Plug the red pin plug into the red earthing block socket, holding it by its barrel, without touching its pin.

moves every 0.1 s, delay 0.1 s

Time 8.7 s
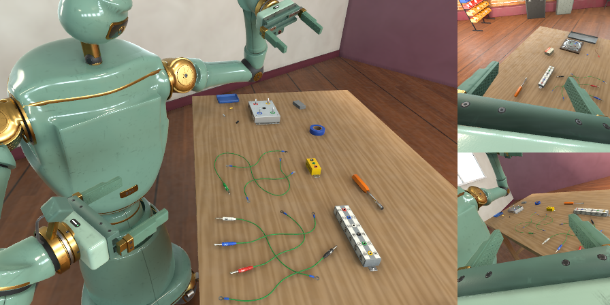C533 R462589353562507578578506438110e378630338 L548549459557539427418527450110e521593531

hold
L498505496498499503500
L496515490495497509500
L493527482493495516500
R499499501 L490536475491494521500
L488540470490494525500
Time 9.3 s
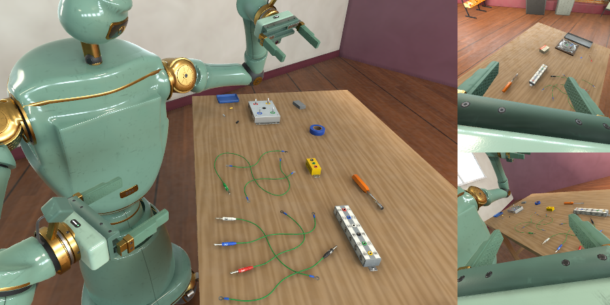C533 R462589353562507578578506438110e378630338 L547558454554542427418509444110e521597530

L487541468491495527500
L486542466493495527500
L485541464495496528500
L484540463496497528500
L484539462498497528500e509508481
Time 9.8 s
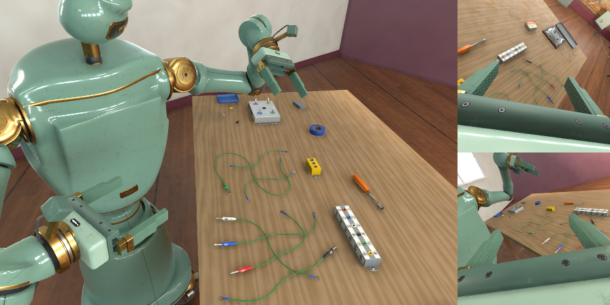C533 R462589353562507578578506438110e378630338 L540580436538555426431463438110e523604525

R500500500 L483538461500498527500
L483536459502498526500
L483534458504498526500
L483532458506498525460
L483531458508498524460e509515448
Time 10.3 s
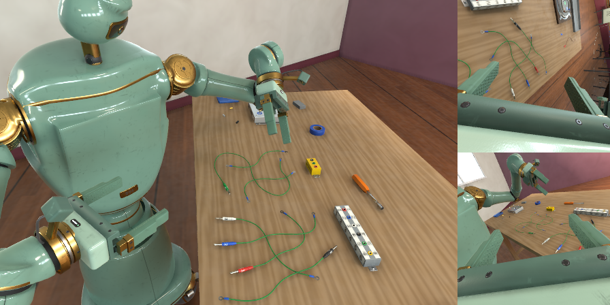C533 R462589353562507578578506438110e378629338 L532600414512570429460438433110e529608510

L482530457510498523460e506514444
L482528456513497522460
L482527456515496520500
L482526457516495519500
L481526458518493518500
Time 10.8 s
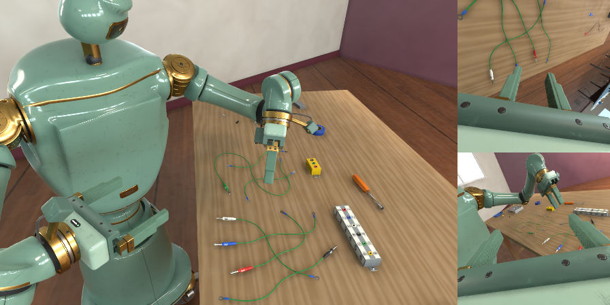C533 R462589353562507578578506438110e378630338 L523616391484583446490444418040e532613482

L482526458520491516500
L482527459521490514500
L482530463522489513500
L483533467523488511500
L486535473520488508500
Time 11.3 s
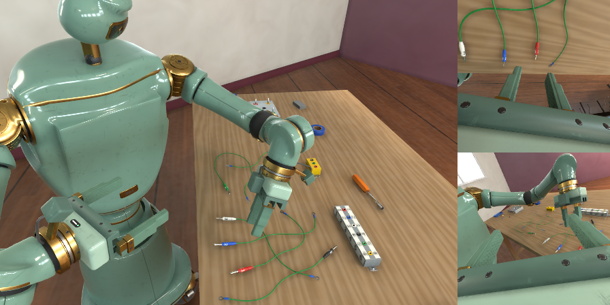C533 R462589353562507578578506438110e378630338 L514631370465590475517480404040e527610453

L490534481515490505500e483496472
L493530489509494502500e490499485
L496523495503497500500e495503495
L498515498500499500500
hold
